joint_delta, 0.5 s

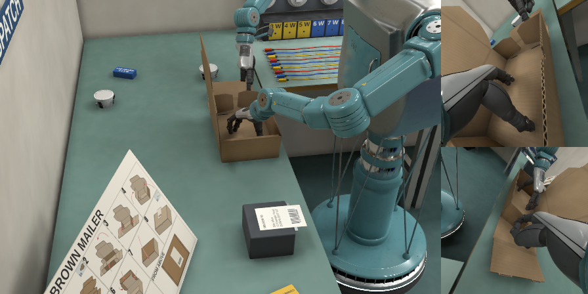R joints 74 77 -91 115 93 -42 -36, 397 -294 820, -4 -8 -100, 42 91 -9, 0, tips 33 78 94, 29 110 121, 6 41 64. L joints 78 19 -101 90 54 -36 23, 478 -39 775, 2 -2 -100, -47 88 -3, 96, tips 15 12 122, 21 -106 124, 4 -106 125. Torso joints 271. Base. Camera 915 1273 1753, -21 -78 -59, -96 27 -1

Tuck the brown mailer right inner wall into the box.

R537366481420545450403500t501500501i500500500m500499500 L495494491484513499491493t501495501i500500500m501511502 T499 B500500500
